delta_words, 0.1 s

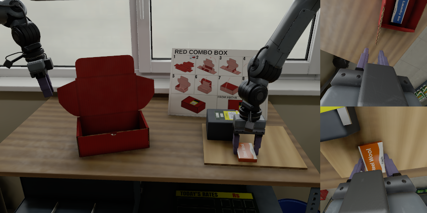R 280 538 844, 0 100 0, 100 0 -10, 57. L -405 372 984, 17 98 4, 23 0 -97, 30. Base. Camera 561, -1 41 91, 100 1 0

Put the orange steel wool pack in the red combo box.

R up 12 close 5
